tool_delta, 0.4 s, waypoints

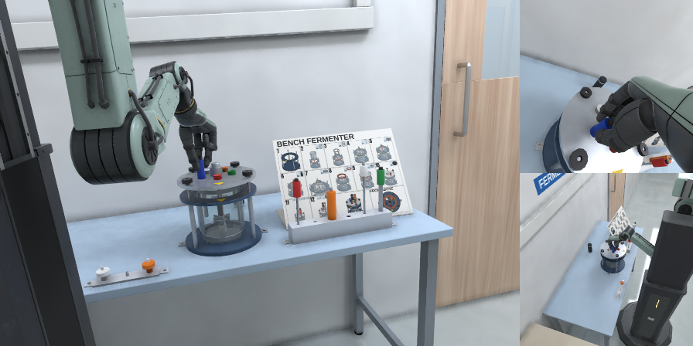R -189 192 935, 0 100 1, 32 -1 95, 13, tips 20 39 149, 32 70 151, 8 72 150, -13 51 68. Base. Camera 439, -2 24 97, 100 8 0

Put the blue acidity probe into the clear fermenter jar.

R500500500500500500510t500494499i500508499m500507499r500499502
